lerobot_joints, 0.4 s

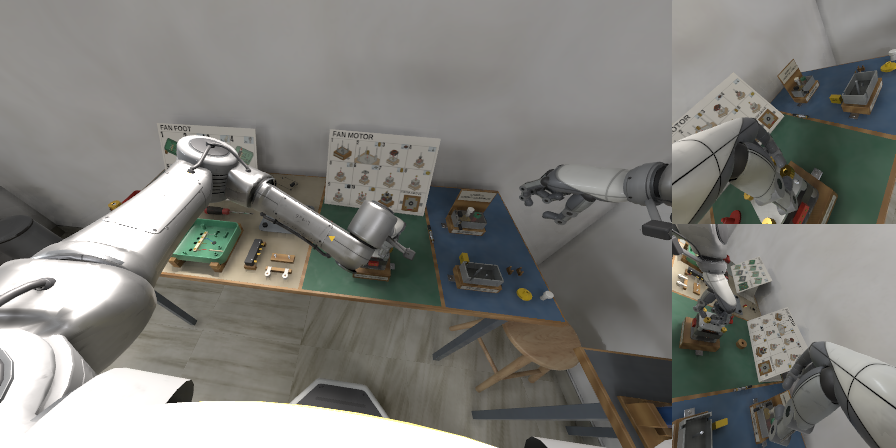R joints 43 108 -52 135 75 -27 10, 539 -389 328, 27 -8 -96, 71 69 14, 12, tips 16 30 123, 18 71 124, 6 47 80, -11 43 71. L joints 77 29 -96 120 29 -71 95, 521 -93 149, 1 -1 -100, -88 47 -1, 5, tips 17 -36 122, 19 -66 123, 7 -48 70, -11 -45 62. Torso joints 788. Base. Head 7 49. Camera 133 7 683, 65 9 -75, 13 -99 0
{"right_j1.pos": 43.4, "right_j2.pos": 108.1, "right_j3.pos": -52.4, "right_j4.pos": 135.1, "right_j5.pos": 74.6, "right_j6.pos": -26.7, "right_j7.pos": 10.2, "right_grip.pos": 12, "right_thumb_x.pos": 16.3, "right_thumb_y.pos": 30.2, "right_thumb_z.pos": 122.6, "right_index_x.pos": 17.9, "right_index_y.pos": 71.1, "right_index_z.pos": 123.6, "right_middle_x.pos": 6.3, "right_middle_y.pos": 46.6, "right_middle_z.pos": 79.6, "right_ring_x.pos": -10.6, "right_ring_y.pos": 43.5, "right_ring_z.pos": 71.4, "left_j1.pos": 77.4, "left_j2.pos": 29.3, "left_j3.pos": -96.2, "left_j4.pos": 120.1, "left_j5.pos": 29.3, "left_j6.pos": -71.2, "left_j7.pos": 94.7, "left_grip.pos": 5, "left_thumb_x.pos": 17.3, "left_thumb_y.pos": -36.0, "left_thumb_z.pos": 122.4, "left_index_x.pos": 18.6, "left_index_y.pos": -66.4, "left_index_z.pos": 123.2, "left_middle_x.pos": 7.1, "left_middle_y.pos": -48.3, "left_middle_z.pos": 69.9, "left_ring_x.pos": -10.7, "left_ring_y.pos": -45.4, "left_ring_z.pos": 61.7, "t1.pos": 787.7, "forward.pos": 0.0, "left.pos": 0.0, "turn_left.pos": 0.0, "pan.pos": 7.4, "tilt.pos": 48.7}

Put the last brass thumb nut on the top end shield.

{"right_j1.pos": 43.4, "right_j2.pos": 108.1, "right_j3.pos": -52.4, "right_j4.pos": 135.0, "right_j5.pos": 74.8, "right_j6.pos": -26.6, "right_j7.pos": 10.0, "right_grip.pos": 12, "right_thumb_x.pos": 16.6, "right_thumb_y.pos": 30.2, "right_thumb_z.pos": 122.6, "right_index_x.pos": 18.4, "right_index_y.pos": 71.1, "right_index_z.pos": 123.5, "right_middle_x.pos": 6.2, "right_middle_y.pos": 46.7, "right_middle_z.pos": 79.8, "right_ring_x.pos": -10.5, "right_ring_y.pos": 43.5, "right_ring_z.pos": 71.5, "left_j1.pos": 76.0, "left_j2.pos": 29.0, "left_j3.pos": -96.8, "left_j4.pos": 119.2, "left_j5.pos": 27.3, "left_j6.pos": -70.7, "left_j7.pos": 94.8, "left_grip.pos": 0, "left_thumb_x.pos": 17.1, "left_thumb_y.pos": -40.4, "left_thumb_z.pos": 120.8, "left_index_x.pos": 19.3, "left_index_y.pos": -61.7, "left_index_z.pos": 121.5, "left_middle_x.pos": 7.1, "left_middle_y.pos": -48.3, "left_middle_z.pos": 69.8, "left_ring_x.pos": -10.7, "left_ring_y.pos": -45.4, "left_ring_z.pos": 61.6, "t1.pos": 787.3, "forward.pos": 0.0, "left.pos": 0.0, "turn_left.pos": 0.0, "pan.pos": 7.4, "tilt.pos": 48.7}
